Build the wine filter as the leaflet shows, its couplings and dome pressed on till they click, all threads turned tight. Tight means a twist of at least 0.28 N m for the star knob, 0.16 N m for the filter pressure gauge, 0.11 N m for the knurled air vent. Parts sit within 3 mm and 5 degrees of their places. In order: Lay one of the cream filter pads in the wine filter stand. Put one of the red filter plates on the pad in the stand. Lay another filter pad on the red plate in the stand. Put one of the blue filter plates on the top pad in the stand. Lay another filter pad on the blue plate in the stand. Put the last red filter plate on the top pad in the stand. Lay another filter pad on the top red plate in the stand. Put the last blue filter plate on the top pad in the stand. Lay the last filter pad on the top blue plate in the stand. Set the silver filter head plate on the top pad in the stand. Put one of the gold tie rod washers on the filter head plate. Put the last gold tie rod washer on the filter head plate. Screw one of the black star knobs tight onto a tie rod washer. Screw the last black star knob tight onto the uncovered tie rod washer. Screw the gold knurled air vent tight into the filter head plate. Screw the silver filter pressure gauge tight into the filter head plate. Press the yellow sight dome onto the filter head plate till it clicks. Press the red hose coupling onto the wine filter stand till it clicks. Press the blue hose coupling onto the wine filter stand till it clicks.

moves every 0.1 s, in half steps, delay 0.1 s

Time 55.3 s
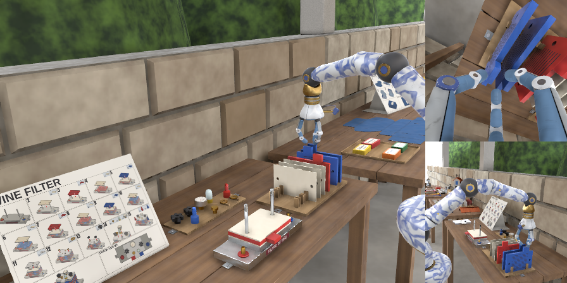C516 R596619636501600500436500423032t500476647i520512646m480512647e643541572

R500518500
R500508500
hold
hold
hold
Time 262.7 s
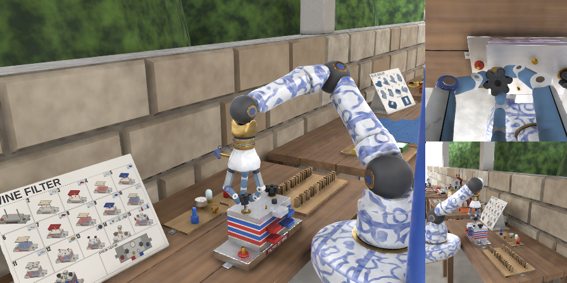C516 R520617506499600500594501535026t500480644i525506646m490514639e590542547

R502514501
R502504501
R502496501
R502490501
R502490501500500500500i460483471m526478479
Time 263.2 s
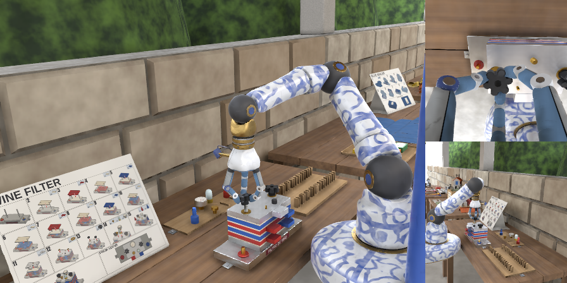C516 R520616507500600500593500536027t500480645i523508647m487514643e590542547

hold
Ri461481472m528479478
hold
R501500498502500501500
R503502493510500506500
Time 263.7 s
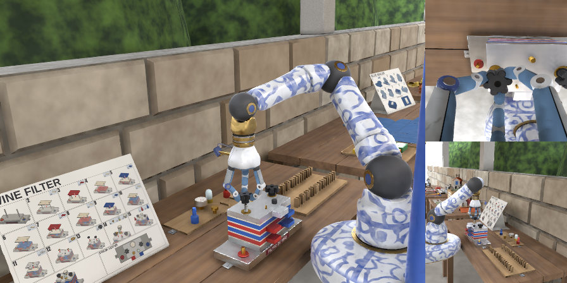C516 R520616507500600500593500536027t500479645i523508646m487514643e591542547

R505502487518500514500
R504500489515500510500i461481472m528480477
R501500496507500505500
hold
hold
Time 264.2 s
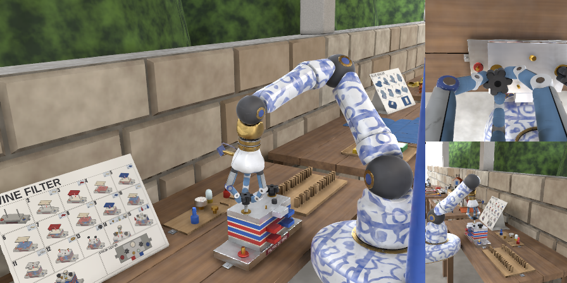C516 R521616505493599510593503536027t500479645i524507646m488514643e592537543

R503500499
R503502499
R503506499
R500512500
R500514500i462481472m529480476
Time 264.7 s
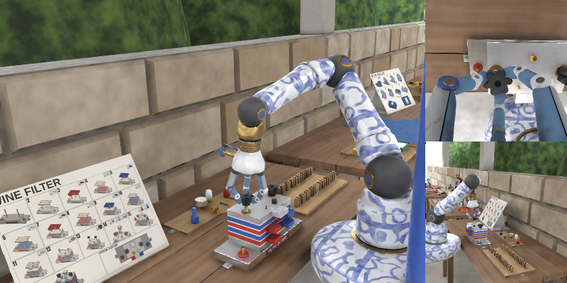C516 R521617505493599510593503536027t500479645i524507646m488514642e592538543

R500514500
R500514500
R500514500
hold
hold
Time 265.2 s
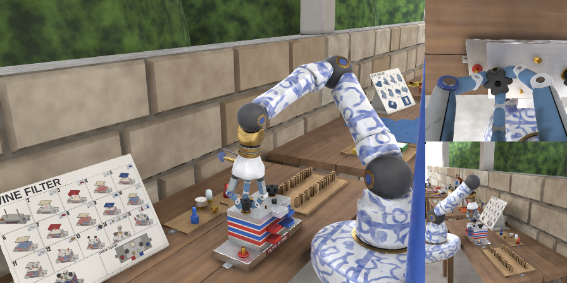C516 R521620505493599510593503536027t500479645i524507646m489514642e591538543

Rt500521490i469485482m522484484
Rt500507497i488494496m508494496
Rt500499500i500500501m500500501
Rt500499500i501500500m499500500
Rt500499500i501501500m499501500
R499504502t500498499i501501499m498501499
Rt500494500i504504499m493502500
Rt500488501i506508499m486504502
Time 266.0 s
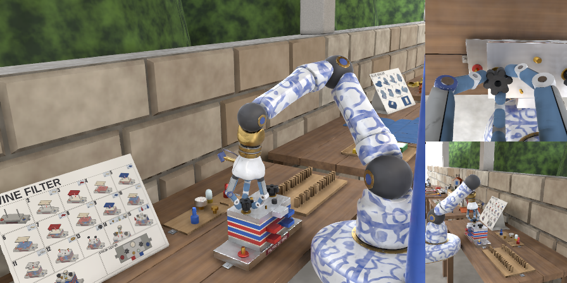C516 R521621505493599510593503536035t500475645i528508647m485517643e591538543

Rt500487502i504509500m484504504
Rt500494501i501506500m489500503
Ri499503500
R499498502495496496500
R499496504490490492500i499501500
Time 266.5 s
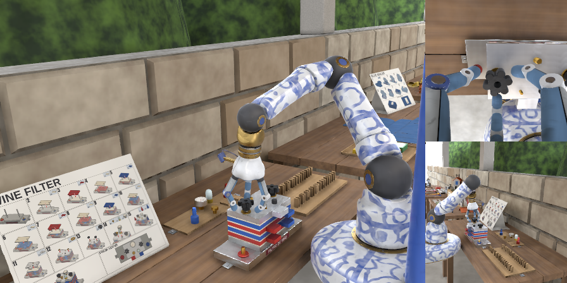C516 R521621505494599509593502537054t500465646i531517646m470518646e590539544

R498496506487488490500i499500500
R498496506487490490500e490538531
R499496504
R499498502497498497500
hold
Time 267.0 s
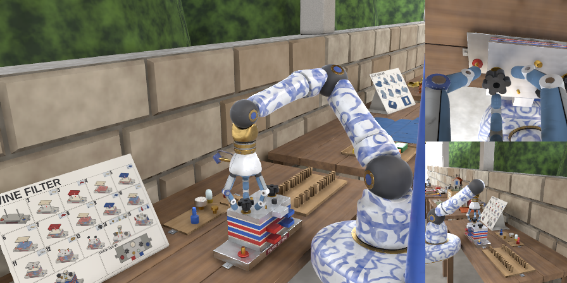C516 R521620506500600500590500543054t500465646i530517646m470518646e589545549

hold
Rt500502500i498499500m502499500
R500500500t500507500i493496500m507496500
Rt500511500i490494500m510494500
Rt500511500i490494500m510494500
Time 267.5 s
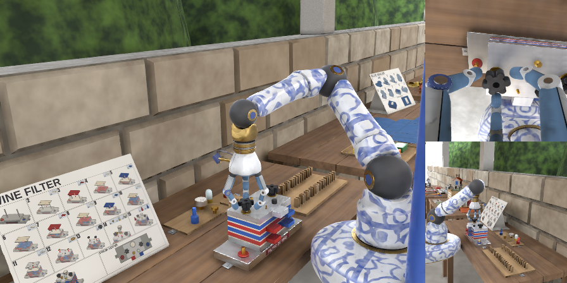C516 R521620506500600500590500543038t500473646i523513647m477514647e589545549

Rt500511500i490494500m510494500
Rt500504498i493496497m506496497
Rt500516492i478488487m520488488
Rt500526484i466481474m532481475
R500500500t500528484i465481473m533481474
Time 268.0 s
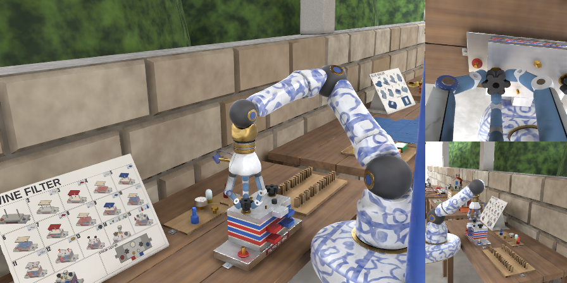C516 R521620506500600500590500543028t500478645i519511645m481511645e589545549

R498500499t500524486i469483478m530483478
R497502501t500518491i476487485m523487485
Rt500517492i477487486m522487486
Rt500518491i475485484m524485484
Rt500521489i472483481m528483481
Rt500524487i469482477m531482477
R499502502500508500500t500525486i467481476m532481476
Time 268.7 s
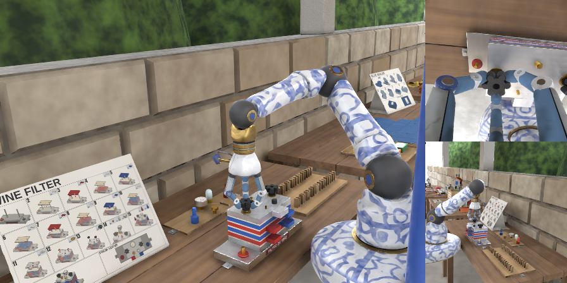C516 R521620506500600500590500543028t500478645i519511645m481511645e588545549

R499502502500544500500
R499502502500582500500i468481476
R499502502499606502500
R499502502501610503500
R499502502500612500500
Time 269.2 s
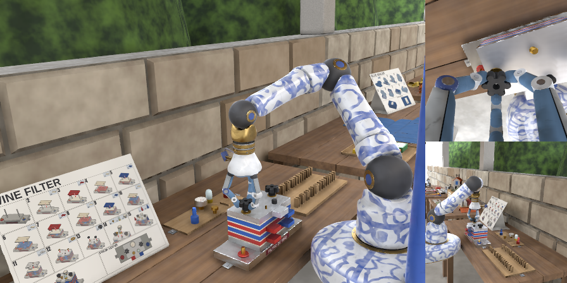C516 R521620506500600500597500477027t500479644i519511645m481511645e591536541

R499502502500612500500
R499502502500610500500
R500502500502610501500
R499502502500610500500e503466443
R499502502499610502500
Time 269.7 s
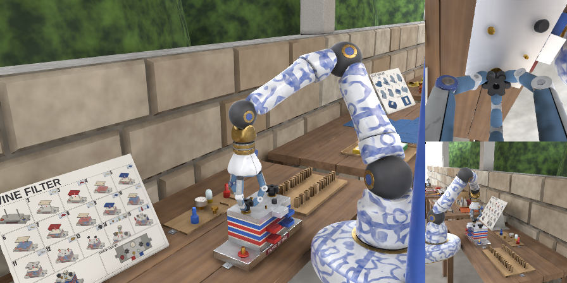C516 R520620506500600500543500410027t500479644i519511645m482511644e592525526

R499502502499610502500
R502502501502610501500
R502502501500610500500
R501502503500610500500
R499502502500612500500
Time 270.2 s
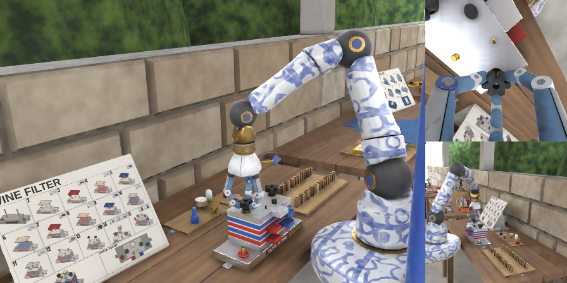C516 R520620506500600500449500414027t500479644i519511645m482511645e592519512

R500502500500610500500e495490468
R502502501502610501500
R502502501502610501500
R502502501500610500500
R501502503499610502500
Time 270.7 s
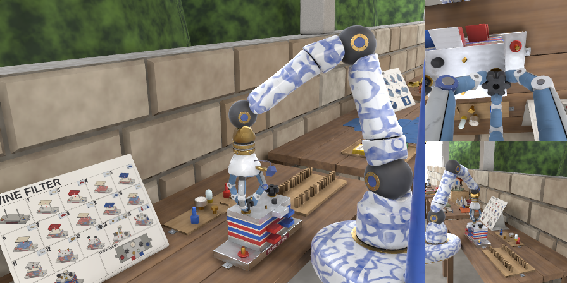C516 R520621506500600500400500495027t500479644i519511645m482511645e591517504

R500502500500608500500
R500502500500610500500
R500502500500610500500
R502502501502610501500
R500502500502608501500
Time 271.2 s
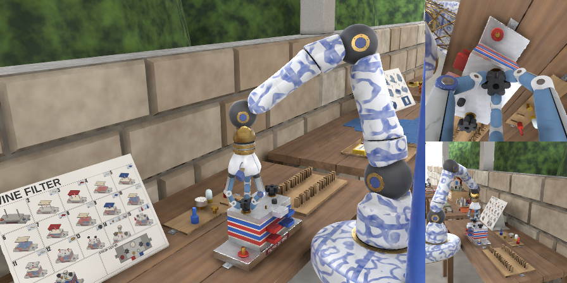C516 R520621506500600500448500585027t500478644i519510645m482511644e590517500

R500502500500610500500
R499502502500610500500
R499502502500610500500
R500502500502610501500
R500502500502602501500
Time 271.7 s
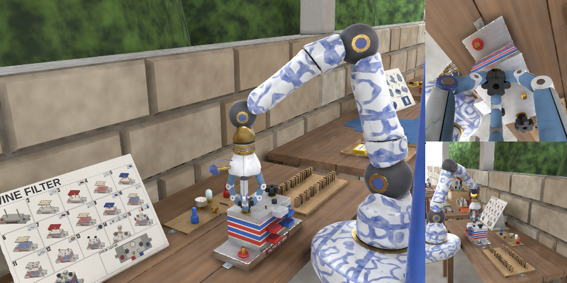C516 R520621506500600500542500591027t500478644i519510645m482511645e590516498

R500502500500566500500
R499502502500526500500e502500507
hold
hold
hold
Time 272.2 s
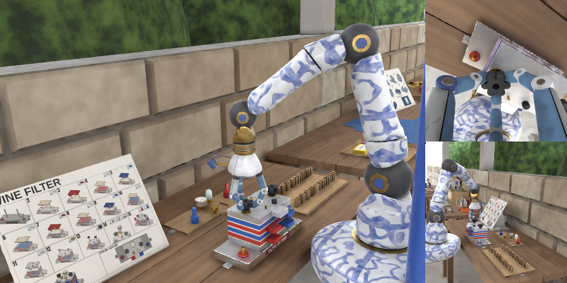C516 R520621506500600500567500574029t500477645i519511645m481511645e590516498

Rt500519490i474485484m525486484
Rt500507497i490495496m509495496
Rt500499500i500500501m500500501
Rt500499500i501501500m499501500
R500502500t500499500i501501500m499501500
Rt500498500i502501500
Rt500494500i506503500m495503500
Rt500490501i509505500m491505501
Rm490506501
Ri505503501m495503501
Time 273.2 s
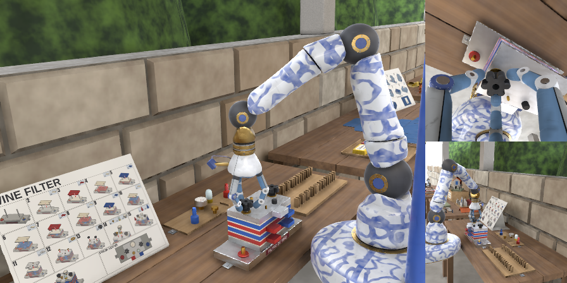C516 R520621506500600500567500575046t500468645i527515646m474515646e590516498

R500500500500494500500t500499501
R500500500500458500500
R500498500500418500500
R502498501500398500500
R500500500500394500500
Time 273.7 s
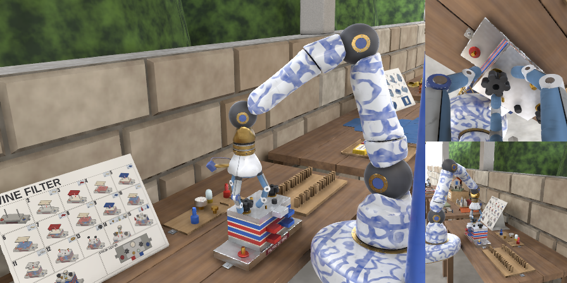C516 R520621506500600500534500594053t500466647i530517647m470517646e590516498

R499500502500394500500
R499500502501394498500
R500498500501394498500
R500498500499394497500e502502518
R500500500498394499500
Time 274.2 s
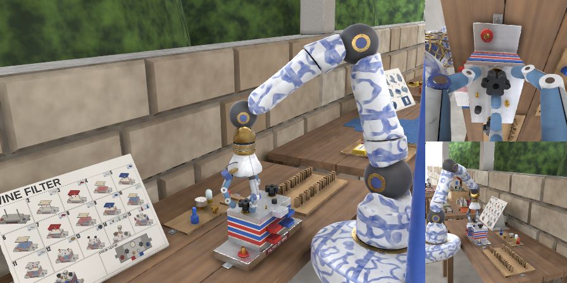C516 R520621506500600500443500582053t500466647i530517647m470517646e591517501

R500500500500394500500
R501500498500394500500
R500498500501394498500
R499500502501394498500e501506524
R500500500501394498500
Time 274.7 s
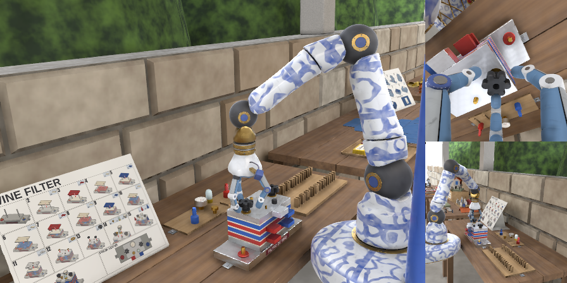C516 R520621506500600500400500492053t500466647i530517647m470517646e591517505

R502500501500394500500
R500498500500394500500
R500498500501394498500e503510537
R500500500501394498500
R500500500498394499500
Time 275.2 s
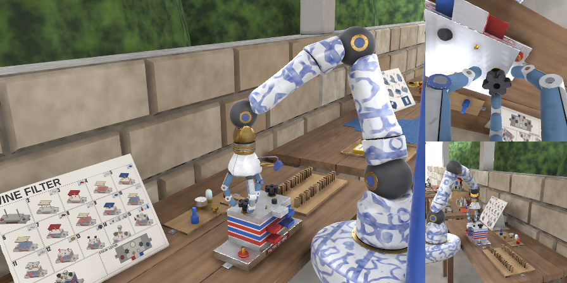C516 R520620506500600500449500414053t500466647i530517647m470517646e592520513

R501500498498394499500
R500500500500394500500
R499500502501400498500
R500498500500436500500
R500500500500476500500
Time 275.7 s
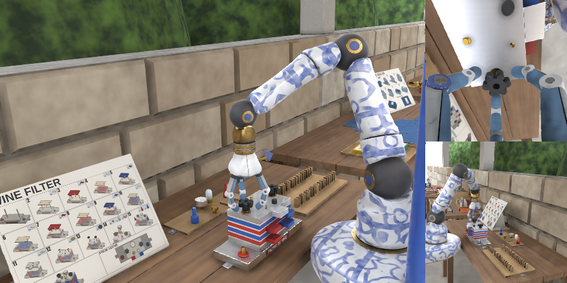C516 R520620506500600500527499404053t500466647i530517647m470517646e593524524

hold
hold
Rt500503500i498499500m502499500
Rt500508500i493496500m507496500
Rt500512500i490494500m510494500
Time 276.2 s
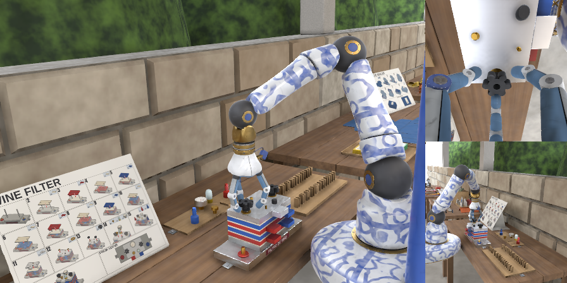C516 R520620506500600500531500405048t500469647i528516647m472516646e593524524

Rt500512500i489494500m510494500
Ri490494500m510495500
Rt500507496i490495495m510494495
R500500500t500519490i476486485m524486485
Rt500529481i466480472m534480472
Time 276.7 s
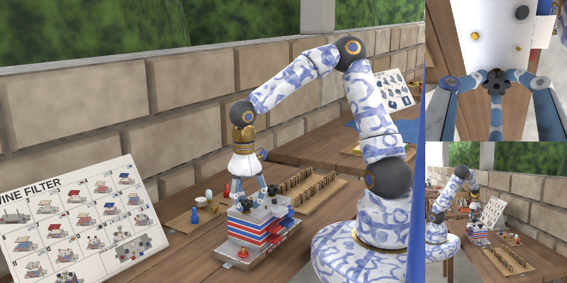C516 R520620506500600500531500405031t500477647i520512647m480512647e593524524

R500498500500506500500i466480473m534480473
R500496500500544500500t500528483i467480474m533480474
R500496500500584500500t500527484
R500496500502606501500
R500496500501610503500m532479475e501480449
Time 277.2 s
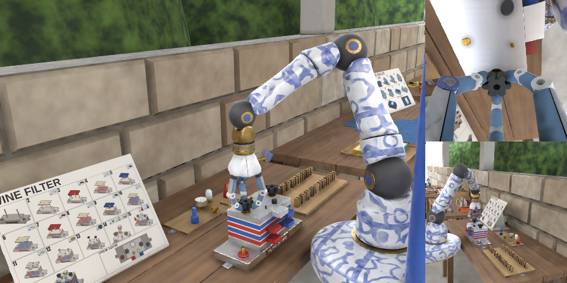C516 R520621506501600500492500400027t500479645i519511645m482512645e592521517

R500496500499610502500
R500496500499612502500
R500496500500612500500
R500496500500610500500
R500496500500610500500
